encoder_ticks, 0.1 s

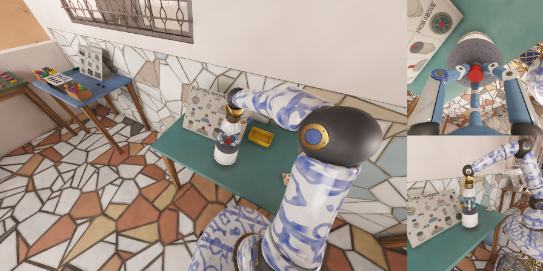R joints -3 23 31 98 -13 63 -150, 467 203 994, 0 0 -100, -99 -13 0, 24, tips 0 -20 147, 18 10 147, -17 10 146. Torso joints 505. Base. Camera 15 177 1527, 63 22 -75, 33 -94 0
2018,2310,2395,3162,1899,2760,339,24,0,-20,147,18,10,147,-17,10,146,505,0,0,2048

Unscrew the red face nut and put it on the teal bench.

2018,2308,2395,3161,1901,2763,340,26,0,-20,147,19,10,147,-17,10,146,505,0,0,2048
